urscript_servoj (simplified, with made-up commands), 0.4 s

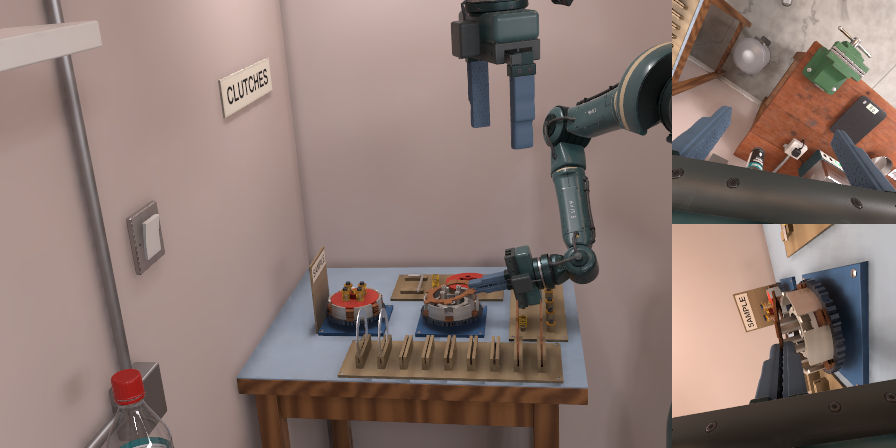R joints 23 72 -95 116 -51 -86 45, 343 -408 75, 89 -39 -22, -20 8 -98, 2. L joints 139 22 -127 58 -45 103 -154, 516 213 538, 0 0 -100, 0 100 0, 110. Torso joints 500. Base. Camera 823 1022 724, -14 -94 -31, -98 18 -9
right: servoj([0.3959, 1.2605, -1.6651, 2.0167, -0.8879, -1.5034, 0.7777])
right: rq_move(251)
left: servoj([2.4326, 0.3775, -2.2251, 1.0165, -0.7829, 1.7945, -2.6808])
left: rq_move(0)
set_torso([0.500])
set_base([0.000, 0.000, 0.0000])

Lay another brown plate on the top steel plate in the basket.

right: servoj([0.4037, 1.2388, -1.6834, 1.9855, -0.8915, -1.5086, 0.7941])
right: rq_move(216)
left: servoj([2.4328, 0.3786, -2.2252, 1.0181, -0.7830, 1.7937, -2.6805])
